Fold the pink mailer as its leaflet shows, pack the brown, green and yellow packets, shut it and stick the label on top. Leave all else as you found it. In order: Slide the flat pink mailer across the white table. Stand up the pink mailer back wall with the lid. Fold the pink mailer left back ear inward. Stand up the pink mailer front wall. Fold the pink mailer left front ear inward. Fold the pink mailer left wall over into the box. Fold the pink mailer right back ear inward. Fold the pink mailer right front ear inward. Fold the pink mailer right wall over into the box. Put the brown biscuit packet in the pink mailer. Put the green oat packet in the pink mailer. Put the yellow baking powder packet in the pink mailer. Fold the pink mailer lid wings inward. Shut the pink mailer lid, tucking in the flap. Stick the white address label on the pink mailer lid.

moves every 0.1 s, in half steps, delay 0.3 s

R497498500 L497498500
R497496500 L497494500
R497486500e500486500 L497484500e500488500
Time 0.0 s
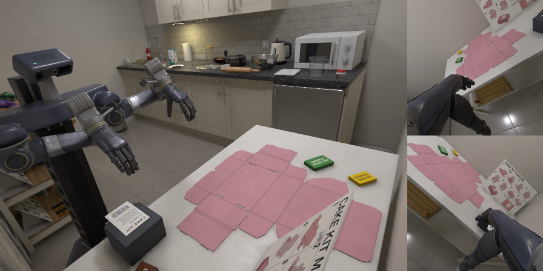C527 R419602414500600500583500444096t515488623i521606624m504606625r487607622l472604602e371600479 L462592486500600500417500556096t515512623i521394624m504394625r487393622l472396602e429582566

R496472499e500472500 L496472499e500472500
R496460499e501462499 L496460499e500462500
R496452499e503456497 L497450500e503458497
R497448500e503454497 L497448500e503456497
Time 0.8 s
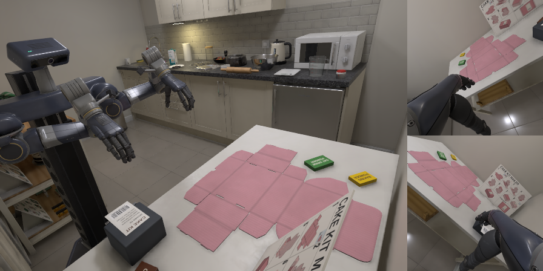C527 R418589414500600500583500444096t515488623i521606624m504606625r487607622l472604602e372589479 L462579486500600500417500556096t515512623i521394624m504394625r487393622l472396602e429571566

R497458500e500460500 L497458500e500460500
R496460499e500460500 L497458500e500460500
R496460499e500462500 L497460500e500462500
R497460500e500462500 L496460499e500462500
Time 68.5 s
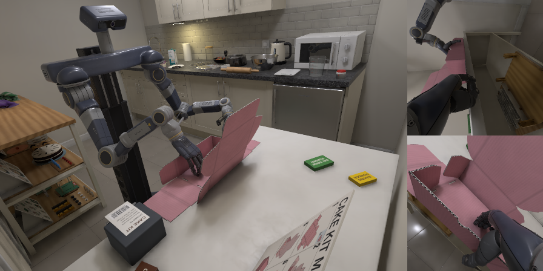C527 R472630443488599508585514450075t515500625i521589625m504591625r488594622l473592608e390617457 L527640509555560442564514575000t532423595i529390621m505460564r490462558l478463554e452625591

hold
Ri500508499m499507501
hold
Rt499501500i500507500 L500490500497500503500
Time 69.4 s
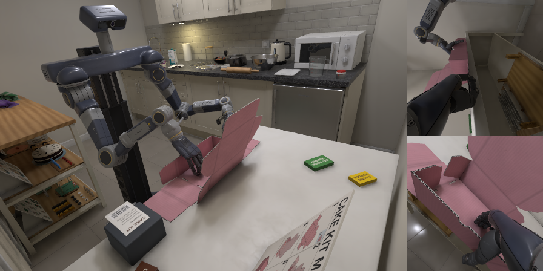C527 R472630443488599508585514450077t515501625i521594626m504592625r488594622l473592608e390617457 L527637509553560440564519575000t532423595i529390621m505460564r490462558l478463554e454624591

Rt501507501i500491501m500497500r500495500l500496501 L507466487498510534500i498499500
Rr500497500 L503462483499510533500
Rt500503500 L500464477502512533500
R494518500t499500500i500492501 L498466470503514531500i498498499e556456482
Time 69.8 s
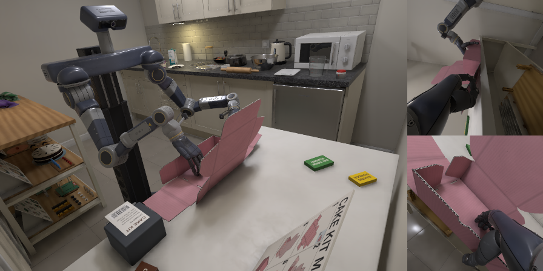C527 R473630443488599507585514450077t515502625i521598625m504591625r488589622l473591609e390617457 L529632508535568435561537570000t532423595i530391622m505460564r490462558l478463554e464618592

Rt500498500i500493501m500500501 L498466467505516532500i498497499
L494468469506516531500i498497499
Rt500498500i500495501 L491468463505516530500
L487468454505518530500
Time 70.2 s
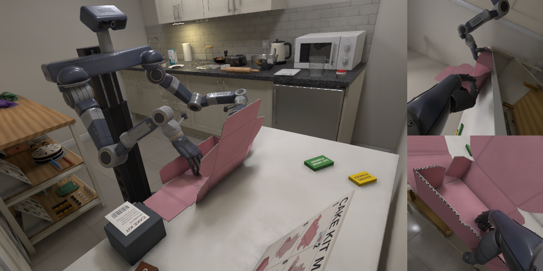C527 R473630443489599507585513449073t515505625i521597625m504588625r488586622l473588609e390617457 L529624503510574433556551565000t532423595i529391622m505460564r490462558l478463554e476610589

Rt500499500 L485470446506520528500i500498499
L484474445507520527500
Rt500499500 L476478438506520525500i501498499
Ri500496501 L466484431503520525500i501499499
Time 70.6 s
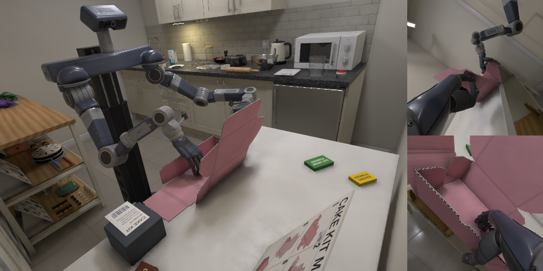C527 R473630443489599507585514450075t515502625i521597625m504588625r488586622l473588609e390617457 L526617495483576437551561560000t532423595i527390622m505460564r490462558l478463554e487600579

L469490442503514520500
L484496473i501499500
R492518503503500508500 L496498496i501500500
L499500501
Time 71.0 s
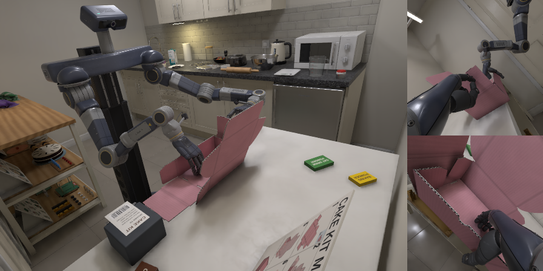C527 R473630443489599507585514450076t515501625i521597625m504588625r488586622l473588609e390617457 L521612482458572444547570554000t532423595i528390621m505460564r490462558l478463554e493590561

hold
Rm500501500
hold
L496500499i500500501
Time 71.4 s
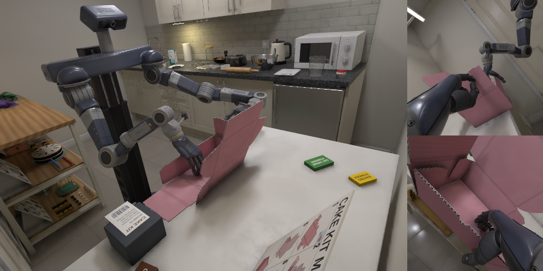C527 R473630443488599507585514450077t515501625i521597625m504588625r488586622l473588609e390617457 L519611479454571446546571554000t532423595i529390621m505460564r490462558l478463554e493589557

Li500501501
hold
Li499500500
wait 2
Lt500506507i499501500m500501504r500500501
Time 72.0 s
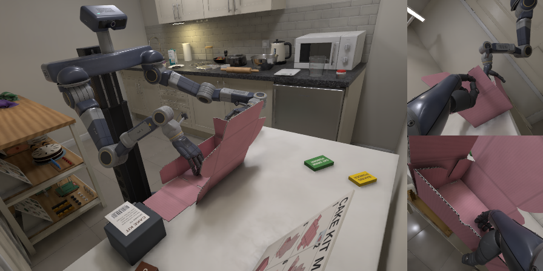C527 R473630443489599507585514450077t515501625i521597625m504588625r488586622l473588609e390617457 L519612479454571446546571554000t532423595i528390622m505460564r490462558l478463554e493589557

Lt498527523i497502501m500499525r500503514l501502503
Lt491555531i496504503m500474553r499491546l502502527
Lt485577521i494502502m499441554r496454561l498479550
Lt487557507i497503502m499443533r498430545l493440545
Lt491537496i497502501r499441516l492434520
Lt496516496i498501500m500482499l498459499
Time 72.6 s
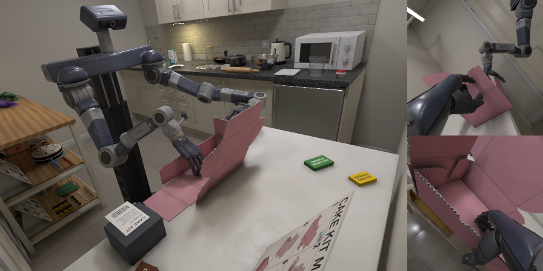C527 R473630443489599507585514450077t515501625i521597625m504588625r488586622l473588609e390617457 L519612479454571446546571554025t527461624i525392623m505450607r490463592l480467572e493589557

Li498501500r500491498l500484494
Ll500493496
Li499497499
L497498492497496494500t500492501i500506500m500509500r500508500l500508504
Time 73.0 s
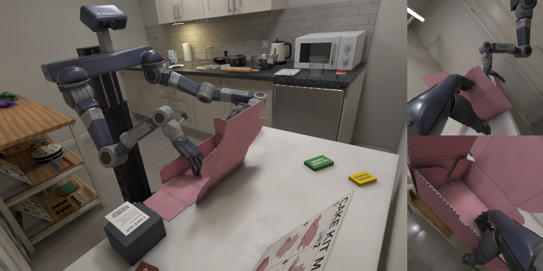C527 R473630443489599507585514450077t515501625i521597625m504588625r488586622l473588609e390617457 L519611479454571446546571554096t516511624i521396625m504398626r488395622l472401605e493589557

L494494483490486487500t500488501i501510500m500513500r500511500l500511505e492530537
L491490478486478480500t500486501i501512500m500513500r500511500l500511504
L491488475484476479500t500490501m500506501r500508500l500502501
L493488473484476479500t500488501i500504500m500504500r500509500l500502501
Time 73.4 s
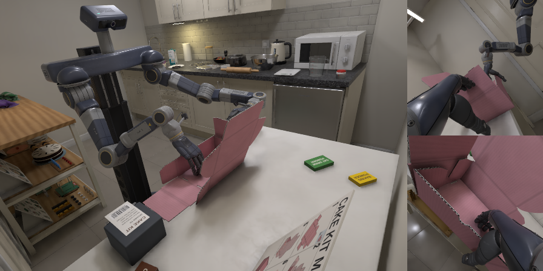C527 R473630443489599507585514450077t515501625i521597625m504588625r488586622l473588609e390617457 L519611477458571443547570554091t515507624i520402626m504400625r488399622l472403606e492590558

L493490473485478478500t501474498i499512500m500508499
L493490473485478478500t502462493i499519499m500512498
L493490473484476479500t502469492i500517498m500511499
L491492472484478479500t499520501i501489500m500497501
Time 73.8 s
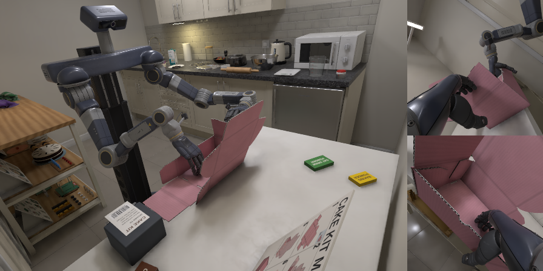C527 R473630443489599507585514450077t515501625i521597625m504589625r488586622l473588609e390617457 L518609472481569430548569554065t515492625i521413626m504411625r488411622l472409609e488600568

L485498469488482480500i501480501m499492502
L477510466498488482500i501477501
L467528462508496483500i501484499m500498500e494506497
R492500503 L471530469510500487500
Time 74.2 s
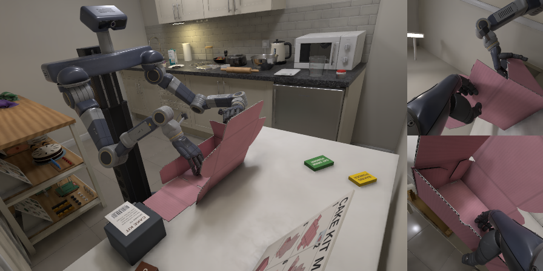C527 R473630443488599507585514450077t515501625i521597625m504589625r488586622l473588609e390617457 L518606465504561421550567555038t516475623i521425625m504418625r488413622l472411609e481609572

R493464504503504508500e522476483 L484516485
R493428502500508503500t500499500m500501501r500501500l500501500e529466475 Li501500500
R490406499497508494500t500498500i500501500m500503500r500505500l500504499 Li501504500
R486406489496506487500t500501500i501500500m500501500l500504499 Li501506501
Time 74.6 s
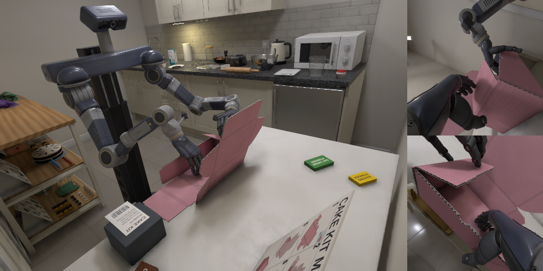C527 R472629443486599508585516449076t515501625i521595625m504589625r488586622l473588609e390617456 L513611459514563424555559559069t515493624i521404624m504414625r488413622l472411609e478611571

R483414472495506482500t500509500i500496500m500498499 Li500507501
R481426451497506477500t500501500i500499500m500499500 Li500508501
R478438431502506475500t500511500i500494500m500497500 Li500508501
R476446421507506473500t500498500i500499500m500501501 Li501508501
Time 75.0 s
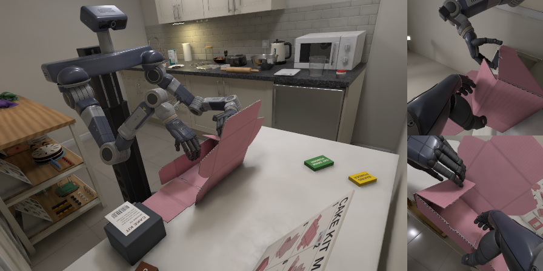C527 R470610441494600506583509444076t515501625i521593626m504591625r488590622l473592608e395610452 L513611459514563424555559559069t515493624i521406624m504414625r488413622l472411609e478611571

R476448418507508470500m500501500 Li501508500
R477448417507508470500i500502500m500502500
R477448417507506470500 Li501507500
R483454420505506472500t500503500i500496500m500495500r500495500l500496501
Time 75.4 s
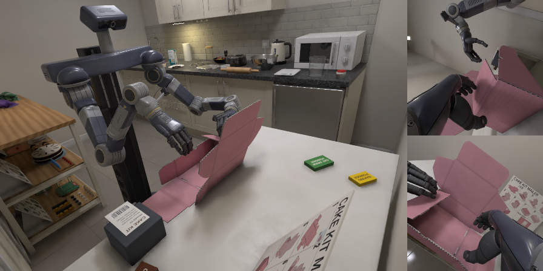C527 R467596425514599508580494440067t515507625i521589626m504589626r488591622l473593608e392608447 L513611459513563424555560559066t515493624i521411625m504414625r488413622l472411609e478611571

R495466425505506472500t500503500i500496500m500495500
R512482431504504476500i500496500l500497501
R530500437503500486500t500499500i500501500m499500500
R544512446501498490500t500505500i500497500m500498500
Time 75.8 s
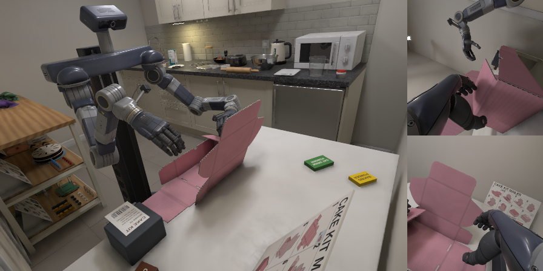C527 R464585407536593512574480436068t515505625i521588626m504588625r488588622l473590609e389607442 L513611459514563424555560559065t515493624i521413625m504414625r488413622l472411609e478611571

R554520450501498490500t500501500i500499500m500499500
R557526450501500490500t500505500i500497500m500498500
R559526448500500492500t500514499i500492500m500496500
R553532465501500493500t500500499i500501500m500501500 Li500505501
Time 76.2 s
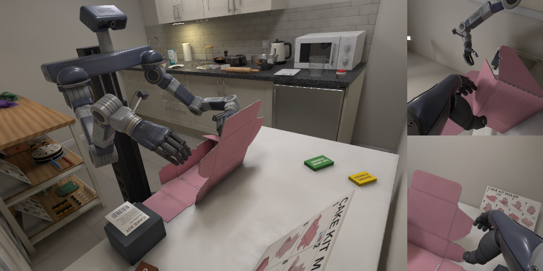C527 R472585393546588515571473435063t515508625i521585626m504585625r488586622l473588609e389604440 L513611459514563424555560559065t515493624i521414625m504414625r488413622l472411609e478611571

R538540492500500494500
R522546518499500496500
R508548538t500496500
R494534544
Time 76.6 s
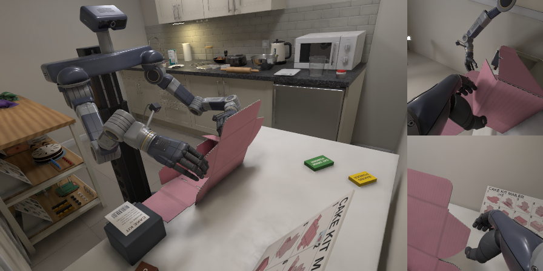C527 R484592384551585516570470435054t515514624i521583626m504584625r488586622l473588609e394599439 L513611459513563424555560559065t515493624i521414626m504414625r488413622l472411609e478611571

R481510537 L500502500i501504500
R472494532
R469490529e482516505 Li501504499
R469488529i500499500 Li500503499
